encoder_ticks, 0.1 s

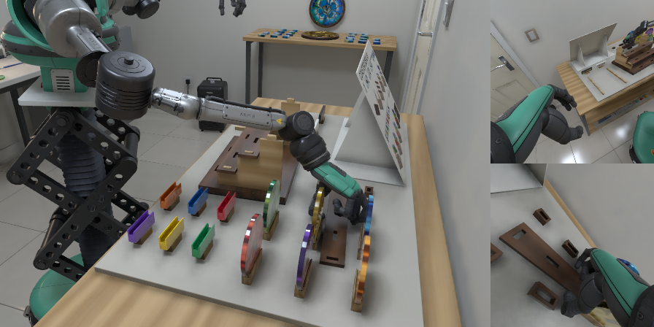R joints 51 58 -59 65 39 -51 41, 567 -539 11, -10 -19 -98, 90 -44 0, 33, tips 15 14 109, 15 80 109, 6 44 74, -10 40 66, -21 39 60. L joints 64 60 -21 65 97 -101 -26, 501 430 315, -22 -31 -92, -82 57 0, 40, tips 15 -19 125, 23 -74 125, 6 -74 125, -10 -40 66, -22 -39 59. Torso joints 288. Base. Camera 243 -1167 501, 18 87 -46, 98 -19 1
2631,2713,1380,2789,2494,1471,2515,33,15,14,109,15,80,109,6,44,74,-10,40,66,-21,39,60,2772,2729,1807,2784,3148,898,1752,40,15,-19,125,23,-74,125,6,-74,125,-10,-40,66,-22,-39,59,288,0,0,2048

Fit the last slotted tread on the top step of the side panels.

2631,2712,1380,2787,2495,1471,2514,26,16,19,106,16,75,107,6,44,74,-10,40,66,-21,39,60,2772,2729,1807,2784,3148,898,1753,40,15,-19,125,23,-74,125,6,-74,125,-10,-41,66,-22,-39,59,288,0,0,2048
